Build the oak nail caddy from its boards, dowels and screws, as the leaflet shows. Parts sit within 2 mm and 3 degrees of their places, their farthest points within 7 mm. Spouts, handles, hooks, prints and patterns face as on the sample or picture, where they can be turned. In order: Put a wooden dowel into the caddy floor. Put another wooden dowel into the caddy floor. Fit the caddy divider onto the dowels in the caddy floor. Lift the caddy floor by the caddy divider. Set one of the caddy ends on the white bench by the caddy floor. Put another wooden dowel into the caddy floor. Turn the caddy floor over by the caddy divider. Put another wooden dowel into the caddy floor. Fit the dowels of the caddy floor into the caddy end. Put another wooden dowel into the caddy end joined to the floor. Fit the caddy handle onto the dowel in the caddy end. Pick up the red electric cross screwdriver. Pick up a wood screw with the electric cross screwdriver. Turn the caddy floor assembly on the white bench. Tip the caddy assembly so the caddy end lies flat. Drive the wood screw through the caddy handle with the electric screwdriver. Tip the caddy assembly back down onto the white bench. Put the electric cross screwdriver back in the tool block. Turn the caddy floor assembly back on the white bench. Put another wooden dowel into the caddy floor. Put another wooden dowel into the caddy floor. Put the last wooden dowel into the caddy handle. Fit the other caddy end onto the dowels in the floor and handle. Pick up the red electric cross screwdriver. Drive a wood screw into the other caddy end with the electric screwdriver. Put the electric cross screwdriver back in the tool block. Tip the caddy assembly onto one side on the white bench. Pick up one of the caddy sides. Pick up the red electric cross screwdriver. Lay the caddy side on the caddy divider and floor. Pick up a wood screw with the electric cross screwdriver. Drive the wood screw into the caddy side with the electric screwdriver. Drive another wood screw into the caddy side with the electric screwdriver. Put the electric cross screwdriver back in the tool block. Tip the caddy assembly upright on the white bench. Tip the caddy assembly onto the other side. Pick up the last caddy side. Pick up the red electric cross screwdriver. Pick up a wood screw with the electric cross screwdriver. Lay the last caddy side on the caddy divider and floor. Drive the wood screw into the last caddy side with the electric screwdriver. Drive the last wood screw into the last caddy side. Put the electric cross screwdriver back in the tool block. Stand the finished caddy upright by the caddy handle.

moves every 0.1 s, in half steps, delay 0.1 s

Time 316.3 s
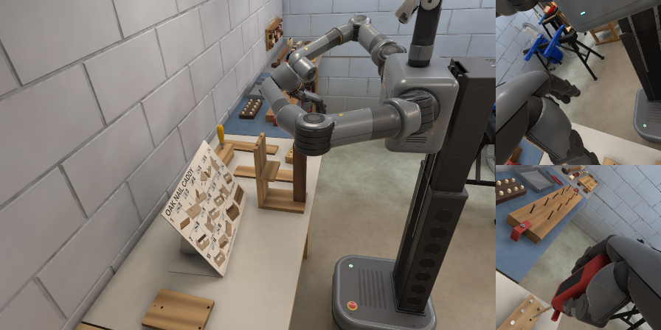C535 R553660604500600506527494596035t517522623i526574624m506574625r485570621e614592626 L548645524498600500413499451096t517513622i529395624m506393625r482393621e533606429

Ri500480495r499494499 Lt500491502i500503501m500503500r500503500
Ri500480495r499494499 L499496498504500500500t500486502i499508501m500509500r501509500
Ri500480495r499494498 L499494498509500499500t500483502i499512501m500512500r501512500
Ri500480495r499494498 L497488495516500499500t500488500i499510500m500511500r501512500
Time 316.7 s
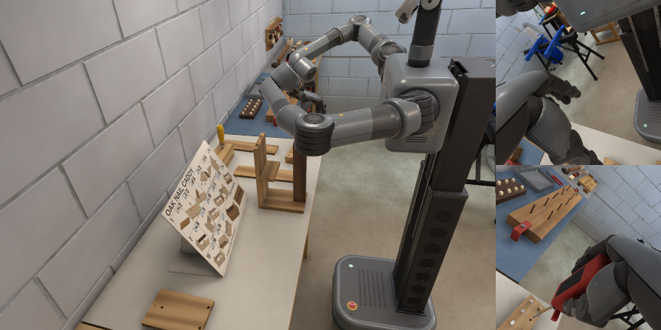C535 R553661604500600506527494596035t517522623i526574624m506574625r485570621e615592626 L547645524499600502413500450091t517506624i529399625m506396625r482397621e533606429

Ri500480495r499494498 L496482493524500501500t500490500m500511500r501512500
Ri500480495r498495499 L493478493531498500500t500490500i500506499m500511500r501512500
Ri500480495r498495499 L493476493535498499500t500488500i499509500m500512500r501512500
Ri500480495r498495499 L492476491537500498500t500495500i499510500m500512500r501512500
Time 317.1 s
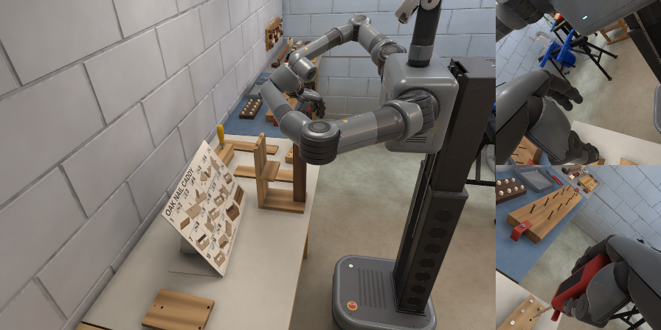C535 R553660604500600506527494596035t517522623i526574624m506574625r485570621e615592626 L546641523499598522414510451060t517489624i527412625m506413625r484414621e538610419

Ri500480495r498495499 L492476491537500498500t500498500i499510500m500510500r500505500
Ri500480495r498495499 L493476493537496498500t500499500i500504500m500506500r500505500
Ri500480495r498494499 L492476495537494498500i500505500m500503500
Ri500480495r498494498 L494476494535494499500t500497500
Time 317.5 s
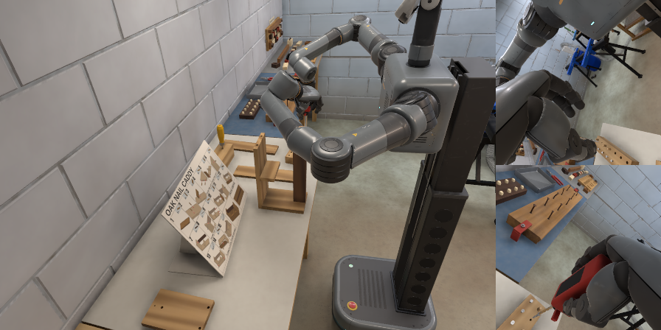C535 R553660604500600506527494596035t517522623i526574624m506574625r485570621e615592626 L544636523499589545414523454046t517485624i526422625m506424625r485422621e542615411

Ri500480495r498494498 L494478494535492499500t500497499i500504499m500502499
Ri500480495r498494498 L492478495535490499500t501489498i499508498m500504499
Ri500480495r498495499 L492476495535490499500t500499500i500500499m500500499
Ri500480495r498495499 L494476494535488499500i500498500m500499500
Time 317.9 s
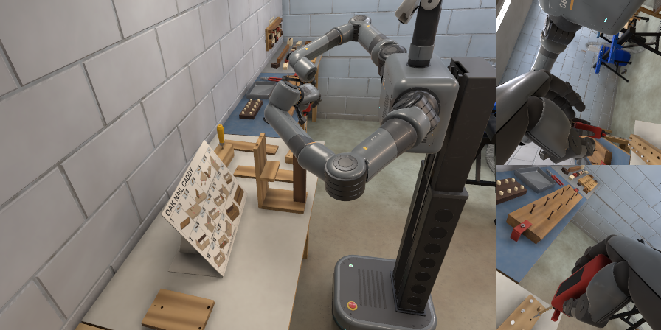C535 R553660604500600506527494596035t517522623i526574624m506574625r485570621e615592626 L542629523496572569418537457034t517478623i526428624m506427624r485425621e551625401

Ri500480495r498495499 L495478496535488499500
Ri500480495r498495499 L495478496534486497500
Ri500480495r498495499 L493476497532484499500
Ri500480495r498495499 L493476497531480497500
